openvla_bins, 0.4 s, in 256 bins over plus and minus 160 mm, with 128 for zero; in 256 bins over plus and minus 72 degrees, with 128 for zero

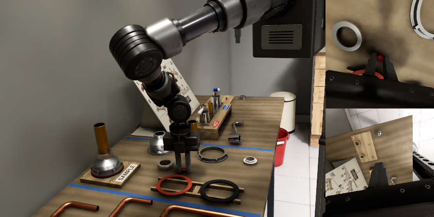R 365 -329 1541, 10 94 33, 92 4 -39, 0. L 70 195 1048, 10 94 33, 97 -2 -24, 17. Base. Camera 553, -10 -94 -33

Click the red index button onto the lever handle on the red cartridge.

128 128 128 128 128 128 0 135 68 142 128 128 128 1 128 128 128
